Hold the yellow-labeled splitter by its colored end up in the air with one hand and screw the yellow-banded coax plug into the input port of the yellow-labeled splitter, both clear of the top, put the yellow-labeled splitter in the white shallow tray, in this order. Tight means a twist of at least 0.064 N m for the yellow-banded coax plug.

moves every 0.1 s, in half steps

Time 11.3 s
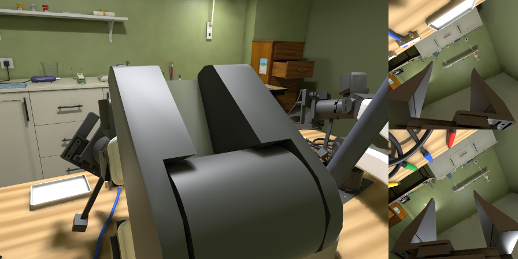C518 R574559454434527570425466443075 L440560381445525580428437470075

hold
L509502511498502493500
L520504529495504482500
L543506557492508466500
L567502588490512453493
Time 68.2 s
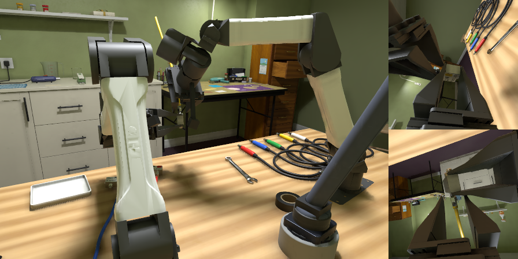C518 R489544439472561574408504461039 L492548431584500555510598484027

R497496501501500503500
R495484503500484508500
R492474504496464513500
R493470502493438517500
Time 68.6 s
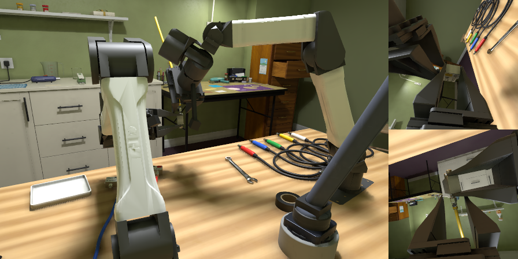C518 R490545439467561572410502457039 L492548431583501555510598483027

R490466497490416520500
R479464493492400525500
R464466489494390527500
R457468482495382530500
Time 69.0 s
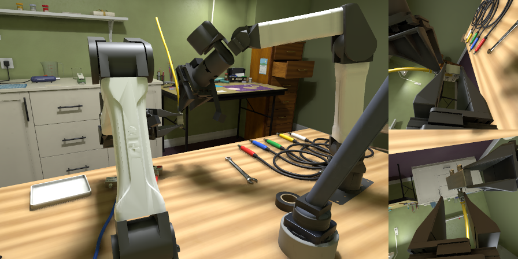C518 R493544441441563551431494428039 L492548431583501555510598483027

R457470478497378530500
R455472475497376530500
R461474471497376530500
R471480466494374527500
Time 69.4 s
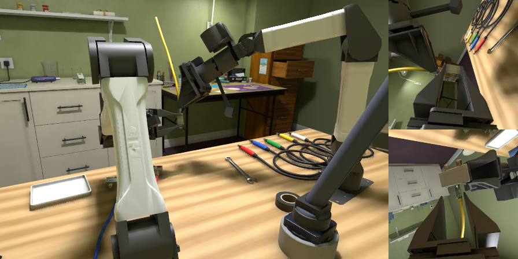C518 R489542442419557514474486405039 L492548431583501555510598483027

R485492460490374524500
R492506460490376520500
R498508460488378519500
R507508458488388519500
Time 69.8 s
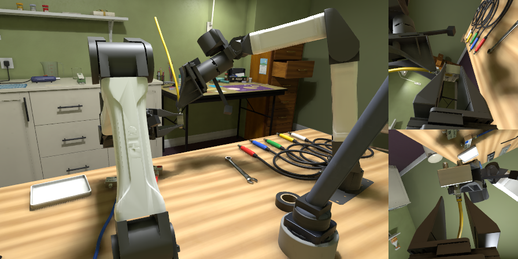C518 R486543441419550470524482405039 L492548431583501555510598483027

R513506458488402519500
R519506460487428515500
hold
hold
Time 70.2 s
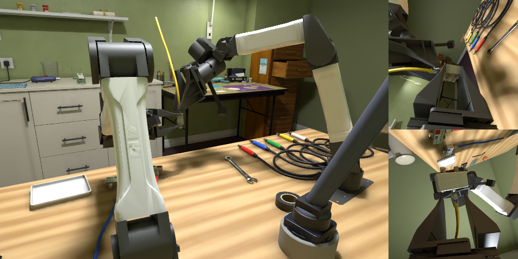C518 R487544438430544444554482418039 L492548431583501555510598483027

hold
R514496481495488503500
R518496476496490501470
R517496478
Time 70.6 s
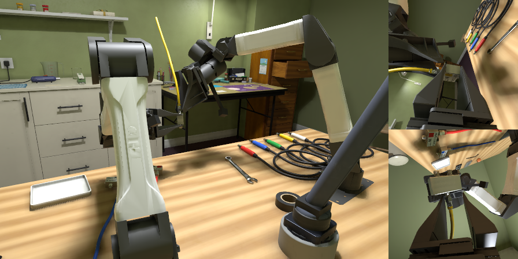C518 R489544436433543440558481421024 L492548431584500555510598483027

hold
R515494478
R513494479494498498500
R509492486499516497500
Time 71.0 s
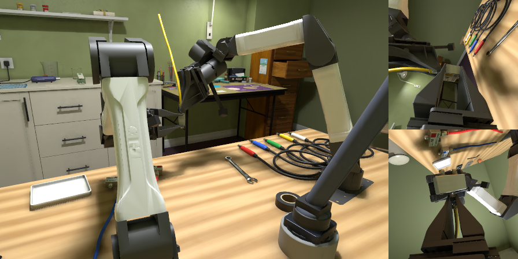C518 R489544436432543441558483421011 L492548430585500553510598484027

R502492492504540495500
R501490496506570489500
R497490497507594485500
R493488502505612483500
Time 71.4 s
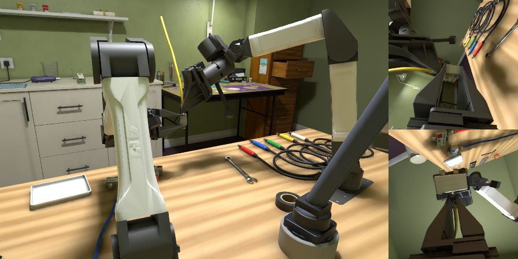C518 R490544436421549463535485407011 L493548429586500551509598484027

R491488503505622483500
R491494508504626480500
R491500508504630480500
R494502506505630483500
